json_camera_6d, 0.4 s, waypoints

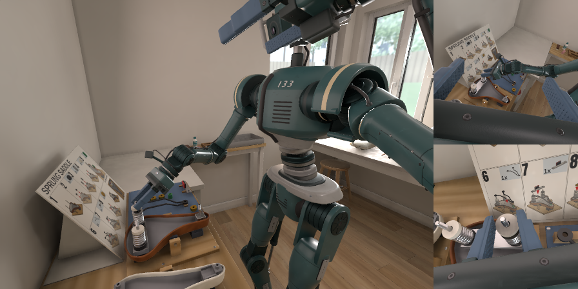R -250 184 639, -65 70 -30, -54 -15 83, 31. L 58 -166 324, -66 14 73, 71 -19 68, 110. Base. Camera 480, -2 -96 -28
{"right": {"position": [-0.250, 0.184, 0.639], "rotation": [-0.531, -0.702, -0.476, -0.544, -0.148, 0.826], "gripper": 0.031}, "left": {"position": [0.058, -0.166, 0.324], "rotation": [-0.233, -0.972, -0.023, 0.711, -0.186, 0.678], "gripper": 0.110}, "base": [0.000, 0.000, 0.000]}

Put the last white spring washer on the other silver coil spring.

{"right": {"position": [-0.248, 0.194, 0.641], "rotation": [-0.499, -0.688, -0.526, -0.543, -0.225, 0.809], "gripper": 0.043}, "left": {"position": [0.057, -0.166, 0.324], "rotation": [-0.233, -0.972, -0.023, 0.712, -0.186, 0.678], "gripper": 0.110}, "base": [0.000, 0.000, 0.000]}
